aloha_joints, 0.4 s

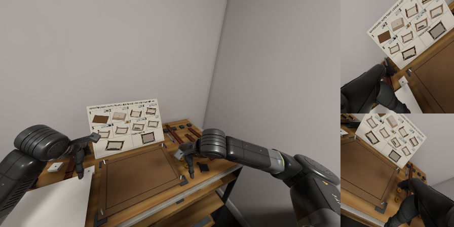R joints 67 65 -52 134 57 -89 61, 428 -244 129, -1 0 -100, 100 0 -1, 96, tips 15 -12 123, 21 106 124, 4 106 125, -13 107 122, -28 104 102. L joints 64 25 -37 104 33 -105 41, 562 147 148, -1 0 -100, -100 0 1, 96, tips 15 12 123, 21 -106 124, 4 -106 125, -13 -107 122, -28 -104 102. Torso joints 228. Base. Head -22 21. Camera 137 -37 546, 82 -36 -44, -38 -92 4
[1.117, 0.428, -0.644, 1.812, 0.576, -1.832, 0.709, 1.00, 0.015, 0.012, 0.123, 0.021, -0.106, 0.124, 0.004, -0.106, 0.125, -0.013, -0.107, 0.122, -0.028, -0.104, 0.102, 1.174, 1.132, -0.907, 2.342, 0.986, -1.558, 1.058, 1.00, 0.015, -0.012, 0.123, 0.021, 0.106, 0.124, 0.004, 0.106, 0.125, -0.013, 0.107, 0.122, -0.028, 0.104, 0.102, 0.228, 0.000, 0.000, 0.000, -0.392, 0.361]

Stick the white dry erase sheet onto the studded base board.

[1.116, 0.430, -0.642, 1.827, 0.576, -1.841, 0.715, 1.00, 0.015, 0.012, 0.123, 0.021, -0.106, 0.124, 0.004, -0.106, 0.125, -0.013, -0.107, 0.122, -0.028, -0.104, 0.102, 1.174, 1.141, -0.903, 2.355, 0.989, -1.558, 1.064, 1.00, 0.015, -0.012, 0.123, 0.021, 0.106, 0.124, 0.004, 0.106, 0.125, -0.013, 0.107, 0.122, -0.028, 0.104, 0.102, 0.228, 0.062, 0.011, 0.062, -0.392, 0.361]
